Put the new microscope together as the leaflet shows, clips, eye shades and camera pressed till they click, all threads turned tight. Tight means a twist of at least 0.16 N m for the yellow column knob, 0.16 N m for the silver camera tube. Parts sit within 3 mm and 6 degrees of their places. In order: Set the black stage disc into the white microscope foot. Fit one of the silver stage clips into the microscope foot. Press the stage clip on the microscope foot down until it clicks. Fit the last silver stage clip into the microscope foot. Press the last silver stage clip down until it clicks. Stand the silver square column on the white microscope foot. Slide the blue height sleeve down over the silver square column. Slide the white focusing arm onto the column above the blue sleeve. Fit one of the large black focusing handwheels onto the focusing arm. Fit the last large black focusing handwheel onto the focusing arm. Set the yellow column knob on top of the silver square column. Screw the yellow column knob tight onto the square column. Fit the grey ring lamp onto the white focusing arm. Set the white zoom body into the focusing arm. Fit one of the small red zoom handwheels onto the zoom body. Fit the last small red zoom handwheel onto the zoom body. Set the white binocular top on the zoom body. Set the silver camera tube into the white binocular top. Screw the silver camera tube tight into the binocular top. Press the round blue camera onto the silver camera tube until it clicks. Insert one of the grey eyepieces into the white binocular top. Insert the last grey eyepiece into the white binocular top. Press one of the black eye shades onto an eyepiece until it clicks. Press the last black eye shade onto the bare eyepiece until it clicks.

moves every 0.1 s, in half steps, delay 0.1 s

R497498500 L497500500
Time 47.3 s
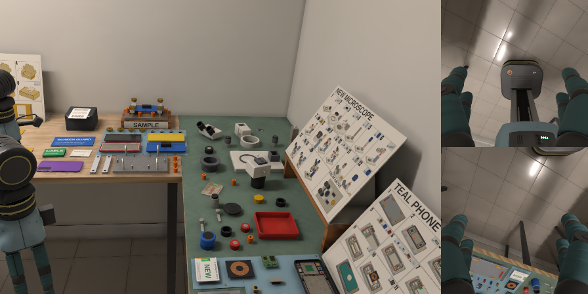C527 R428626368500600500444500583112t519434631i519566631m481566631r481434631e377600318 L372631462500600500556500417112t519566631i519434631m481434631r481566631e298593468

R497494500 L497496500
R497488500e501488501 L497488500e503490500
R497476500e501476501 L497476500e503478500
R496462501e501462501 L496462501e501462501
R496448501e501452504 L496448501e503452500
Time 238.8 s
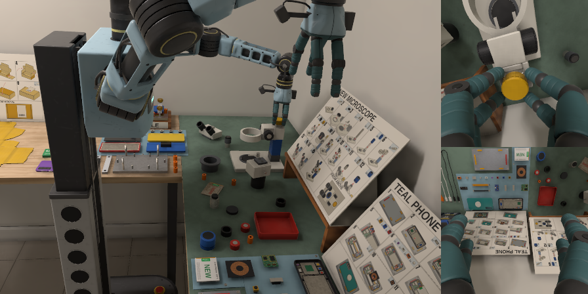C527 R549546421500600500487500599112t519434631i519566631m481566631r481434631e482521398 L568633576501600501504499600024t518520631i519480631m481480631r481520631e494568597

L497500500499354499500
L497500500499378499500
L497498500499422499500
L497498500499462499500
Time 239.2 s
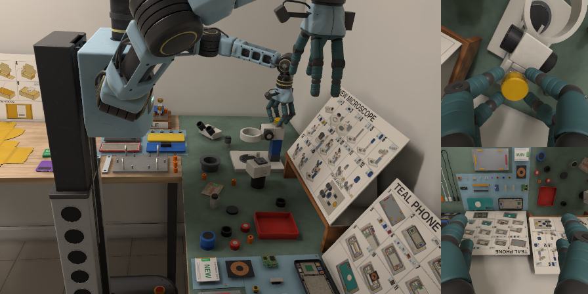C527 R549546421500600500487500599112t519434631i519566631m481566631r481434631e482521398 L568633576501600501432500574024t518520631i519480631m481480631r481520631e494568597

hold
hold
hold
L499498501500504500500t500496500i500506500m500505500r500496500
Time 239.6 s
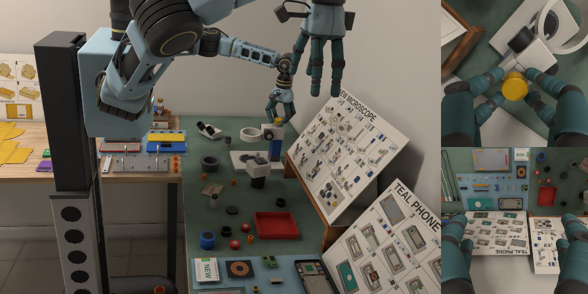C527 R549546421500600500487500599112t519434631i519566631m481566631r481434631e482521398 L568633576501600501421500561024t518520631i519480631m481480631r481520631e494568597

L499498501500506500500
Re503502503 L497498500500510500500t500496500m500505500r500496500e503494494
L497500500500518500500t500496500i500506500m500505500r500496500
L497498500500552500500t500496500i500506500m500505500r500496500
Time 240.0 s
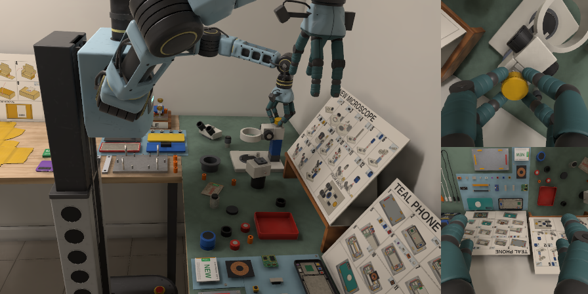C527 R549547421500600500487500599112t519434631i519566631m481566631r481434631e482521398 L568633576501600501423500564015t518516631i519485631m481484631r481517631e494568597

L496500501501592501500t500501500i500506500m500502500r500496500
L496500501501624501500t500498499i500504498m500503499r500497499
L496500501503640500500t500493498i500512495m500510496r500490496
L497500500503644500500t500488495i500518491m500517492r500483492
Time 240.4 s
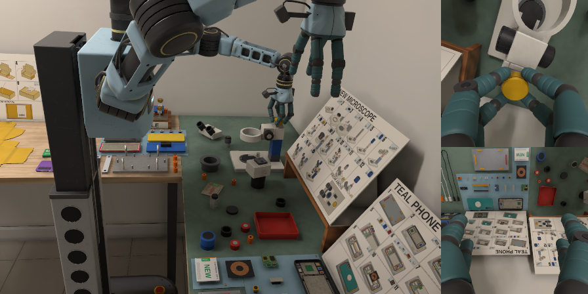C527 R549547420500600500487499599112t519434631i519566631m481566631r481434631e482521399 L568633576501600501462500593011t518515631i519488632m481486631r481515631e494568597

L497498500503646500500t500488495i500520490m500519491r500481491
L497498500501646501500r500482492
L499498501501648501500
L499498501501648501500i500518491
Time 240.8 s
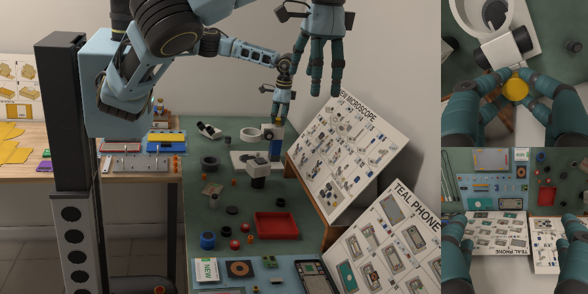C527 R549546421500600500487500599112t519434631i519566631m481566631r481434631e482521399 L568633576501600501541499591007t519512630i519489631m481488630r481514630e494569597

L497498500503648500500
L497498500503646500500
L497498500503646500500
L497498500503646500500
